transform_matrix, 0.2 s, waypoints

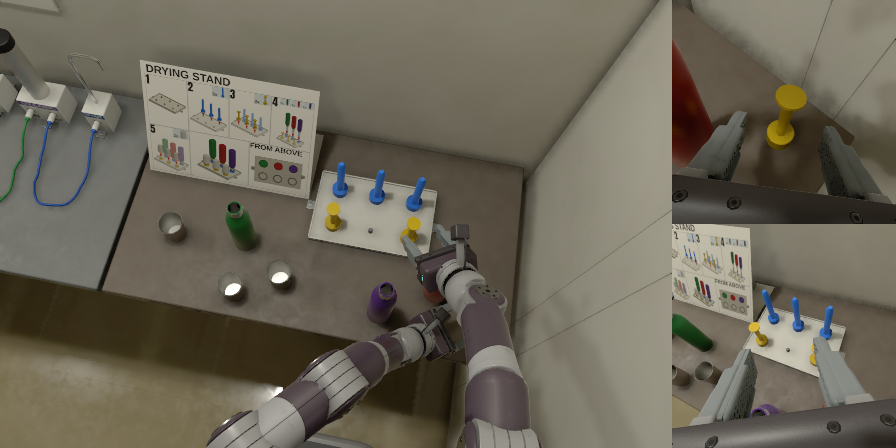R 561 -98 1167, 68 39 -62, 50 -86 0, 56. L 486 -232 899, 50 -68 -53, -81 -59 0, 70. Base. Camera 154 9 2193, 37 5 -93, 19 -98 2
right matrix: 0.533 0.502 0.681 0.561 0.312 -0.865 0.394 -0.098 0.786 0.003 -0.618 1.167; gripper: 0.056
left matrix: 0.309 -0.807 0.503 0.486 -0.428 -0.591 -0.684 -0.232 0.849 -0.004 -0.528 0.899; gripper: 0.070
base: 0.000 0.000 0.000

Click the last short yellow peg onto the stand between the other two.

right matrix: 0.533 0.503 0.681 0.562 0.312 -0.864 0.394 -0.099 0.786 0.003 -0.618 1.167
left matrix: 0.308 -0.807 0.504 0.496 -0.427 -0.591 -0.684 -0.249 0.850 -0.004 -0.527 0.880
